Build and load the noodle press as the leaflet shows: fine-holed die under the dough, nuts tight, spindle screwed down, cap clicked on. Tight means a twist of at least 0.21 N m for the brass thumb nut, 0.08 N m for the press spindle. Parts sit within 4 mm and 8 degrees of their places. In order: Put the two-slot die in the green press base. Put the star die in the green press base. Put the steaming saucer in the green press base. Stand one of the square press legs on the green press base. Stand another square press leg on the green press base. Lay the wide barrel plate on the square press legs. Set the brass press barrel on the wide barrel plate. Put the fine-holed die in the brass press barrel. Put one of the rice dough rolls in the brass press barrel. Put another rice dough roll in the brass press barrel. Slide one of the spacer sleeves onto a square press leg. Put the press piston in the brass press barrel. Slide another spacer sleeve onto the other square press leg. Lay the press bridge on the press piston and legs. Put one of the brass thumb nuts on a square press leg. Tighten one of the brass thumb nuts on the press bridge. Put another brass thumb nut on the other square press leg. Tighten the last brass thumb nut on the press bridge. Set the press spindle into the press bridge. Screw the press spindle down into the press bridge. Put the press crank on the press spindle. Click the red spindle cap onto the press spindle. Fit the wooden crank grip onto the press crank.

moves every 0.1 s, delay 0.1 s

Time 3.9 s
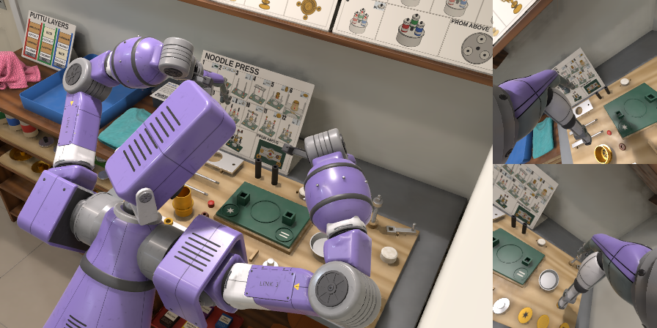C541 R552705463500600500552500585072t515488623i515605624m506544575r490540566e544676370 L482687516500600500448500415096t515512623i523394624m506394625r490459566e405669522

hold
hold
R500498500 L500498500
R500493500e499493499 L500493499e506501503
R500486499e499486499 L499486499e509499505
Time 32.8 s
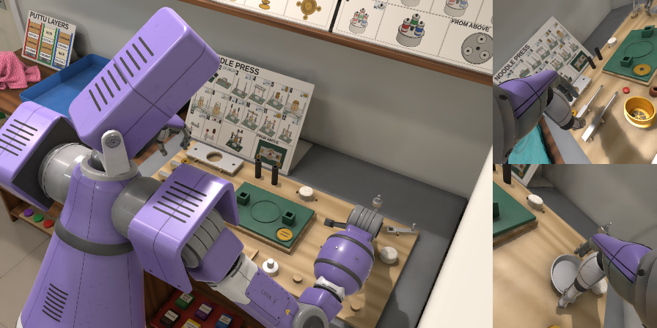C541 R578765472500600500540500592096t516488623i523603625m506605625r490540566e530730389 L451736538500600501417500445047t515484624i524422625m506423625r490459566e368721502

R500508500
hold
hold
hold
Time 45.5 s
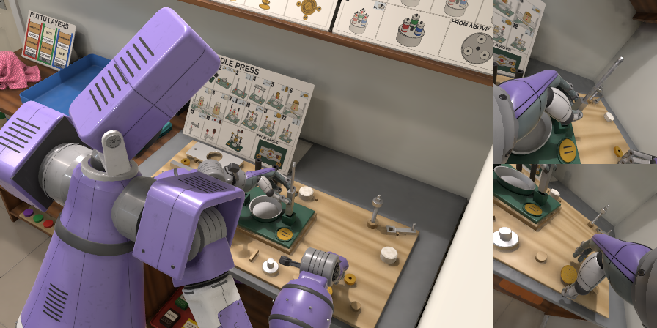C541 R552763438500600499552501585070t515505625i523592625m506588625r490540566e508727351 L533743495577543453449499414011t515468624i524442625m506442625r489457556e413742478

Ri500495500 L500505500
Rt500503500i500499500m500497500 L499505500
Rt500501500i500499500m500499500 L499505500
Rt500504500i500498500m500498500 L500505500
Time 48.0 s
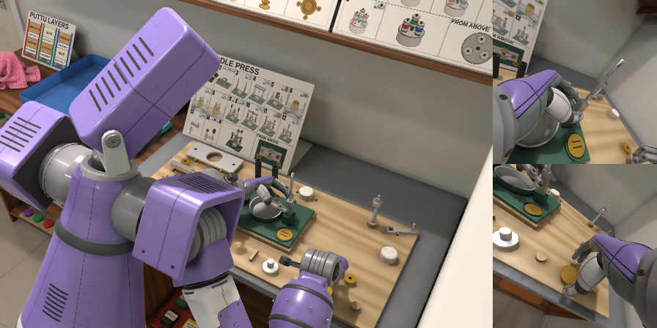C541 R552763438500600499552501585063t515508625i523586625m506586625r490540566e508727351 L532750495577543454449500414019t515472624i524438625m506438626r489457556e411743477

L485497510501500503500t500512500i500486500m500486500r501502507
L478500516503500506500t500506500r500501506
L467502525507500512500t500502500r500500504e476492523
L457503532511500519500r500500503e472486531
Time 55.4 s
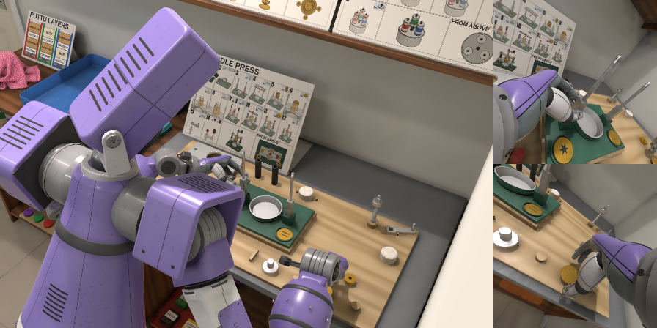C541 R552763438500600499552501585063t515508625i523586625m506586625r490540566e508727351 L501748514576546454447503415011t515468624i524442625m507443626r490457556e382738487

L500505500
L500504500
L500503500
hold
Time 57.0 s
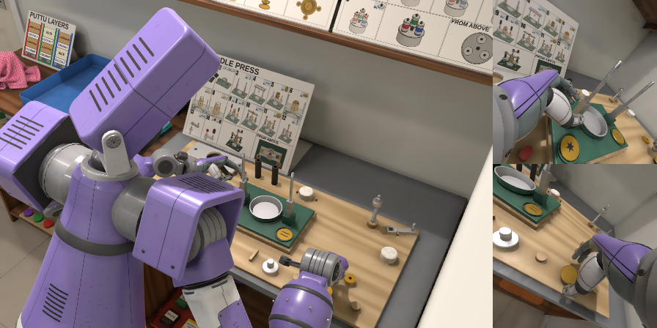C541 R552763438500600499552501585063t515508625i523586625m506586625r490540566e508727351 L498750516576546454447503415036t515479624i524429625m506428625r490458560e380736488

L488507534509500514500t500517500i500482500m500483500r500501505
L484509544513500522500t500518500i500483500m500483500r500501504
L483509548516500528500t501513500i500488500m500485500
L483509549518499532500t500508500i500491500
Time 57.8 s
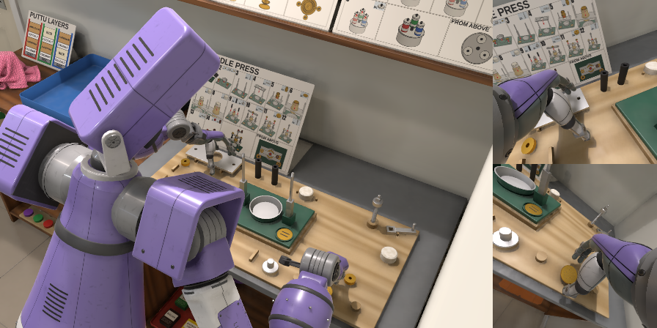C541 R552763438500600499552501585063t515508625i523586625m506586625r490540566e508727351 L484759552524596486447501415092t515507624i524400626m507400626r490460566e388721508

L487509537511499519500
L491507526507500511500
L495504513
L498501504501500501500
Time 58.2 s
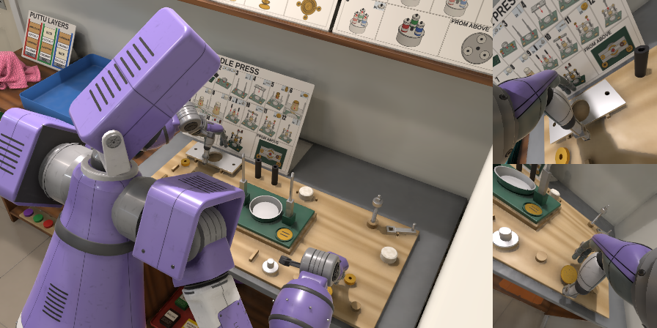C541 R552763438500600499552501585063t515508625i523586625m506586625r490540566e508727351 L478762567500600500448500415092t515507624i524400626m507400626r490460566e397716513

L500500500
hold
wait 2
L501503500t500495500i500504500m500504500
L501506500
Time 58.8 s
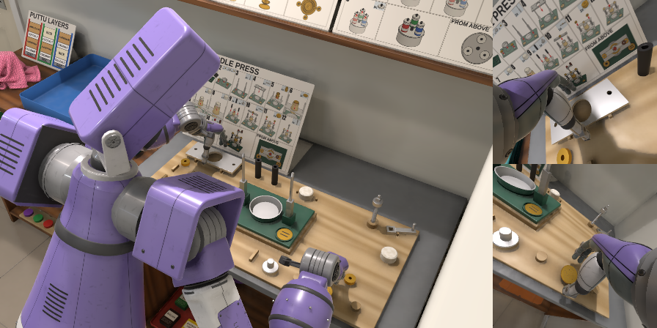C541 R552763438500600499552501585063t515508625i523586625m506586625r490540566e508727351 L478763567500600500448500415092t515506624i524400626m507400626r490460566e397716513

L501509500i500504500m500504500
L500510500t500496501
L500510500t500500499
L500508500t500501500
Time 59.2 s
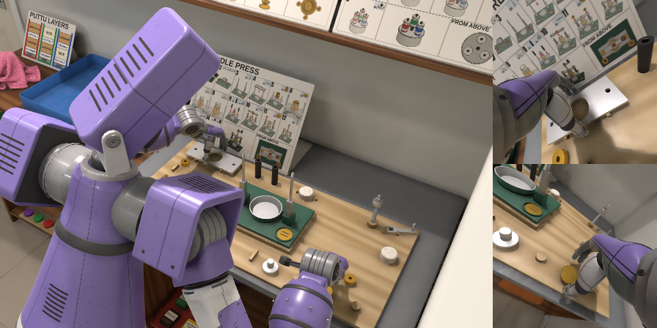C541 R552763438500600499552501585063t515508625i523586625m506586625r490540566e508727351 L478766568500600500448500415081t515500625i524405626m506404626r490460566e398717512

hold
Lt500501500
hold
L500500500
Lt500498500i500502500m500502500
Lt500495500i500504500m500505500
hold
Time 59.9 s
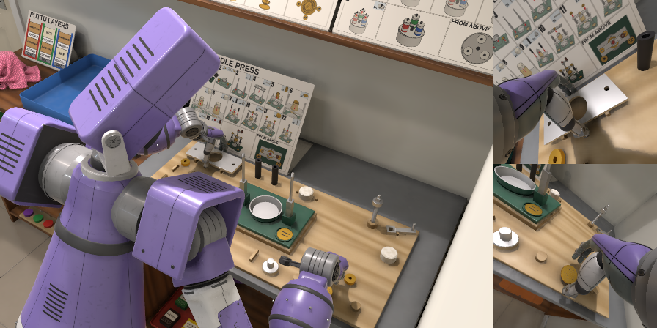C541 R552763438500600499552501585063t515508625i523586625m506586625r490540566e508727351 L478768568500600500448500415081t515502624i524405626m506405626r490460566e398717512

Lt500495500i500504500m500505500
Lt500496500i500504500m500505500
Lt500501500i500504500m500505500
Lt500501500i500504500m500505500
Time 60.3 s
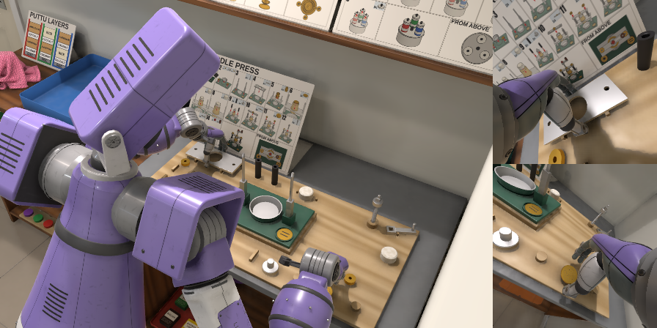C541 R552763438500600499552501585063t515508625i523586625m506586625r490540566e508727351 L478768567500600500448500415071t515496624i524411626m506411626r490460566e398717512

Lt500497500i499500500m500501500
Lt500487500i500502500m500503499r500500498
Lt501480500i500505500m500506499r500500497
L500499500t501479499i500509500m500509499
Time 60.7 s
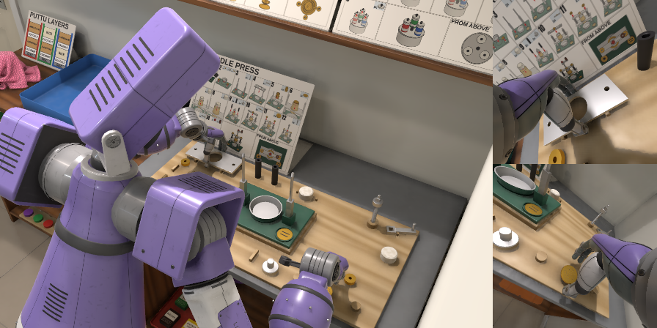C541 R552763438500600499552501585063t515508625i523586625m506586625r490540566e508727351 L478768568500600500448500415069t515496624i523412626m506412626r490460565e398717512

L500492500i499511500m500511499r500500497
L501482500r500500497
L502466498
L503453495i499510500r500500497
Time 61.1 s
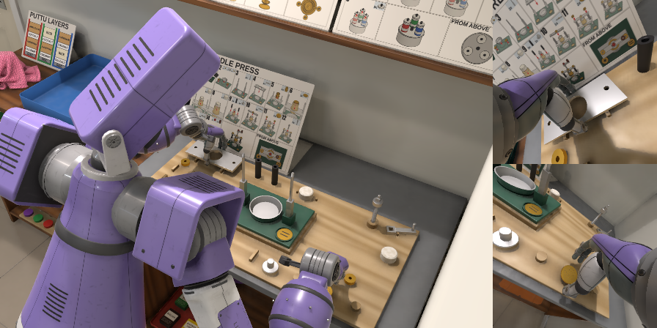C541 R552763438500600499552501585063t515508625i523586625m506586625r490540566e508727351 L478765568500600500448500415067t515494625i524412626m507412625r490459561e398717512

L506445490e500482512
L510443485e505480512
L514445478r500499498e511482510
L519447472e517484508
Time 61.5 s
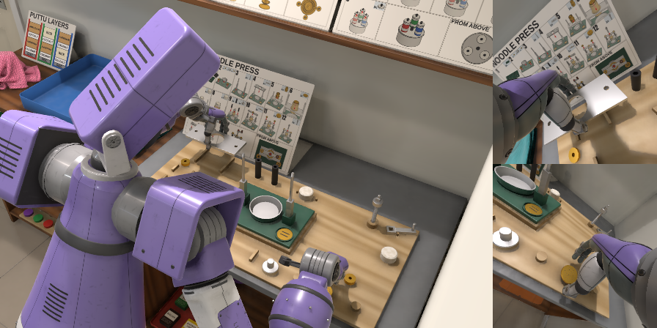C541 R552763438500600499552501585063t515508625i523586625m506586625r490540566e508727351 L480744564500600500448500415067t515494625i523412626m507412625r490459558e398710517

L522455466
L526459460r500499499
L528466456
L530471454
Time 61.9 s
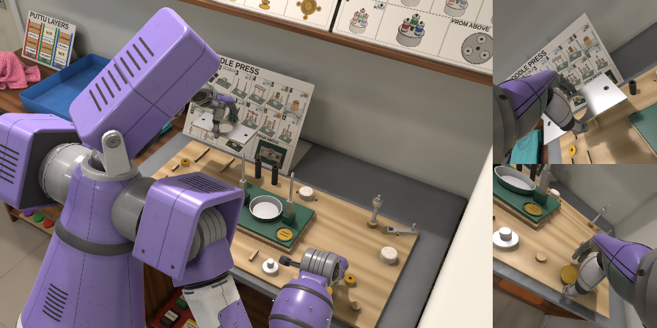C541 R552763438500600499552501585063t515508625i523586625m506586625r490540566e508727351 L489725550500600500448500415067t515494625i523412626m507412625r490458557e406705519

L531477452
L531483451
L533488448e536485494
L532492449e531473498
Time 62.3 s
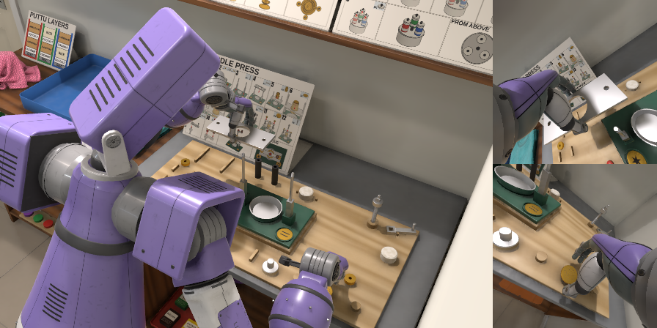C541 R552763438500600499552501585063t515508625i523586625m506586625r490540566e508727351 L501715530500600500448500415067t515494625i523412626m507412625r490458556e422702516

L531496452e529469498
L528500456e528471495
L522504465e521478495
L515505476e514484496
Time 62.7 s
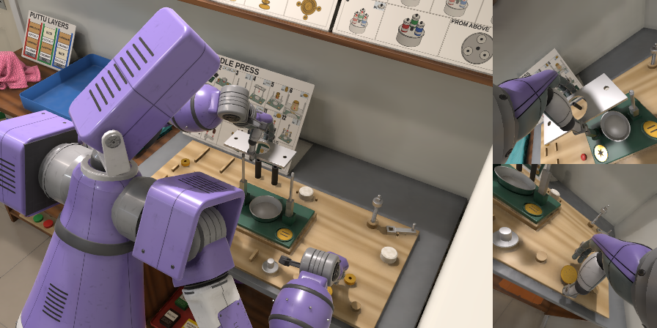C541 R552763438500600499552501585063t515508625i523586625m506586625r490540566e508727351 L514714510500600500448500415067t515494625i523412626m507412625r490458556e435691515

L507504489e506492498
hold
hold
hold
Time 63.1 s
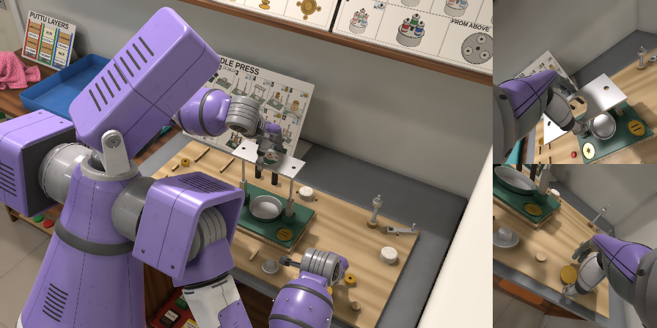C541 R552763438500600499552501585063t515508625i523586625m506586625r490540566e508726351 L518715503500600500448500415067t516494625i523412626m507412625r490458556e439686513

L500500499
L499500499
L499501499e498495503
L499502500e497492504
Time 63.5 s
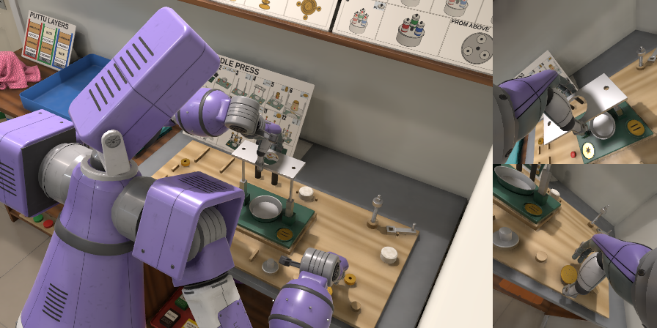C541 R552763438500600499552501585063t515508625i523586625m506586625r490540566e508726351 L518715503500600500448500415067t516494625i523412626m507412625r490458556e439687513

L499504500e497493503
L500504500e498498502
L500505500e499501501
L500504500
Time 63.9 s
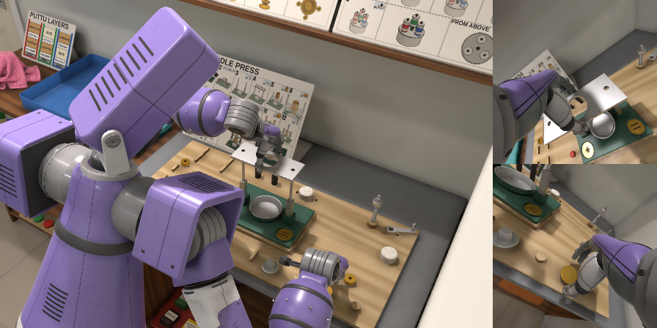C541 R552763438500600499552501585063t515508625i523586625m506586625r490540566e508727351 L518717503500600500447500415067t516494625i523412626m507412625r490458556e438684514

L500503500
L500505500
L500505500
L500504500
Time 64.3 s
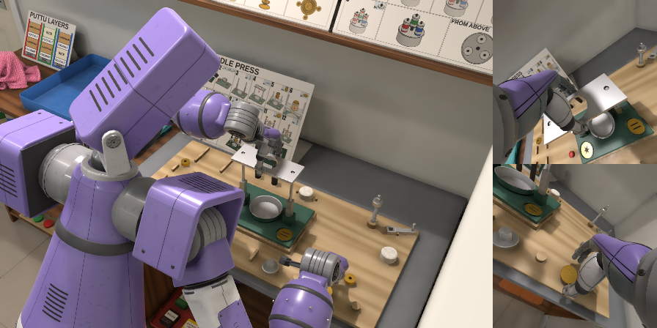C541 R552763438500600499552501585063t515508625i523586625m506586625r490540566e508727351 L518719503500600500448500415067t516494625i523412626m507412625r490458556e437686514

hold
hold
hold
L500510499
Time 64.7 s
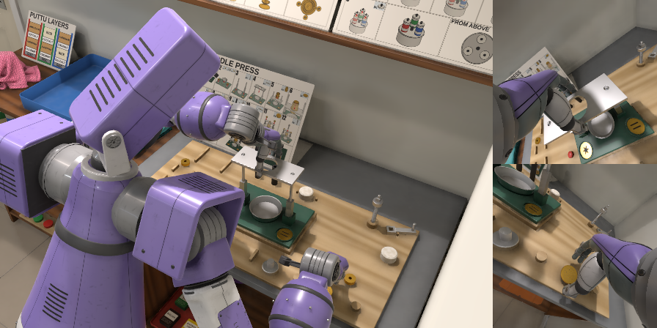C541 R552763438500600499552501585063t515508625i523586625m506586625r490540566e508727351 L518720503500600500448500415067t516494625i523412626m507412625r490458556e437686514

L500522499
L500529500
L500529500
L500530500
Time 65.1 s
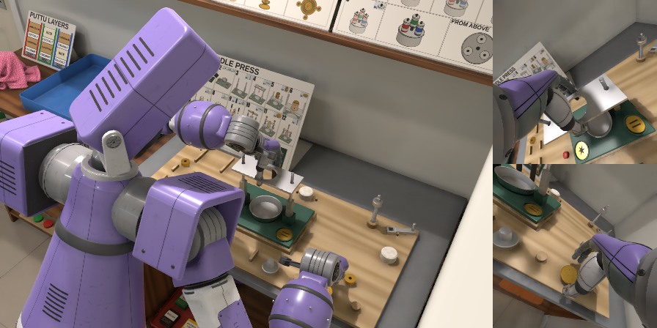C541 R552763438500600499552501585063t515508625i523586625m506586625r490540566e508727351 L518729503500600500448500415067t516494625i523412626m507412625r490458556e436691514

L500529500e496512498
L499524500t499481499i500510500r499499499
L500518500
L500510500
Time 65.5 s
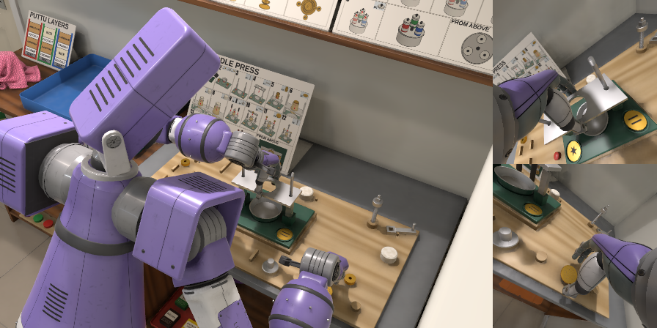C541 R552763438500600499552501585063t515508625i523586625m506586625r490540566e508727351 L518741503500600500448500415067t515494625i524413626m507412625r490457556e435696513

hold
hold
L500500500500501500500t501485499i499507500m499508499
Lt500495500i500502500m500503500
Lt500501500i500499500m500499500
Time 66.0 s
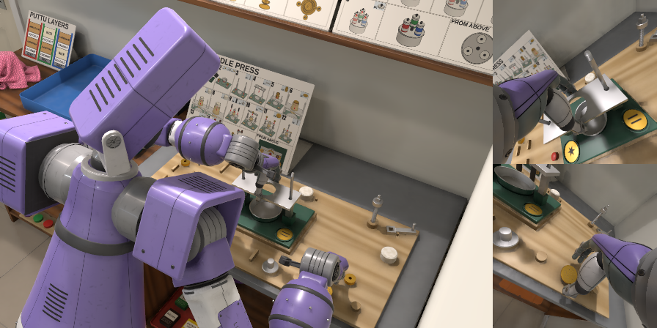C541 R552763438500600499552501585063t515508625i523586625m506586625r490540566e508727351 L518743503500600500447500415067t514494625i524413626m507412626r489457555e435698512

L500498500t500501500i500499500
L500492500t500502500i500498500m500498500
L499482500t500502500i500498500m500498500
L497466500t500503500i500497500m500497500
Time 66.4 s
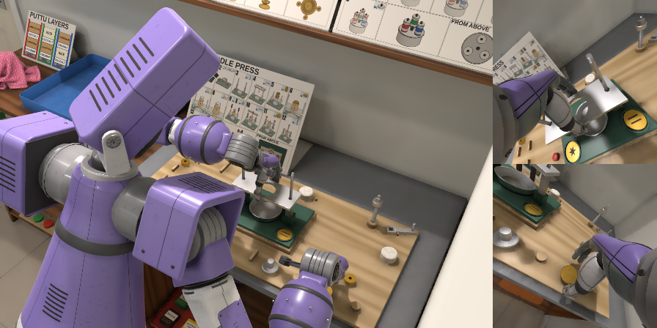C541 R552763438500600499552501585063t515508625i523586625m506586625r490540566e508727351 L518740503500600500447500415072t515497624i524410626m507410626r489457555e435697513

L495451501t500502500m500497500r500502503e502475507
L488442501i500498500r500501505e497464511
L480442502r501501505e489450516
L468445504r501501506e477449519
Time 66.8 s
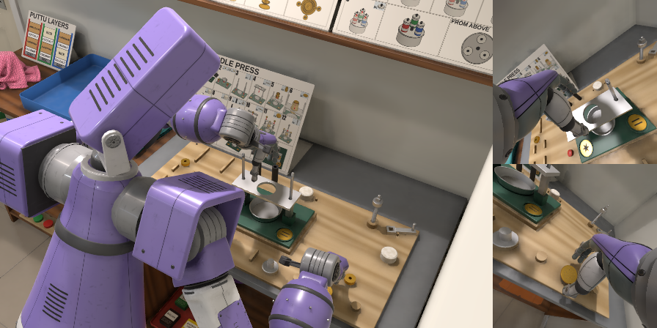C541 R552763438500600499552501585063t515508625i523586625m506586625r490540566e508727351 L514720503501600500447500415077t515499624i524408626m507407626r489458559e435688516

L457456505r500501505e466458518
L446470506r500501504e454464517
L439486506e444471515
L438505506r500501501e440490512
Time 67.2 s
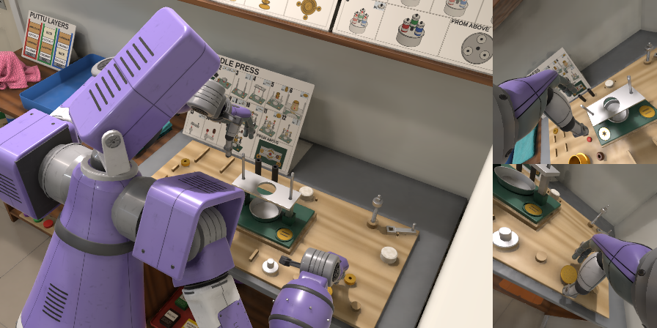C541 R552763438500600499552501585063t515508625i523586625m506586625r490540566e508726351 L495704506501600501447501415077t515499624i524407626m507407626r490459565e421669523

L441519506r500500501e441508508
L446534506499499501500e444520503
L451543506e447525498
L459550504e453527494
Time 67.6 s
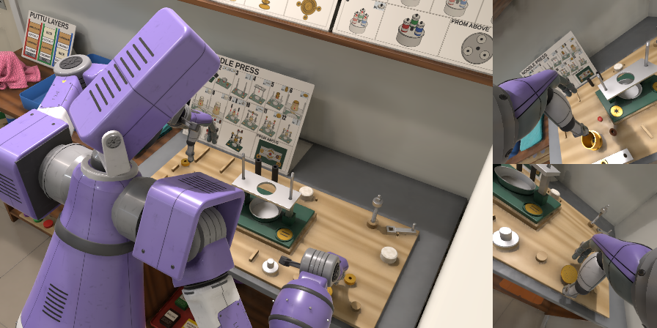C541 R552763438500600500552501585063t515508625i523586625m506586625r490540566e508727351 L472713508501600500447501415077t515499624i524407626m507407626r490460566e397670527

L468556503e461532492
L477559502e470536490
L485557501e480533490
L491546500
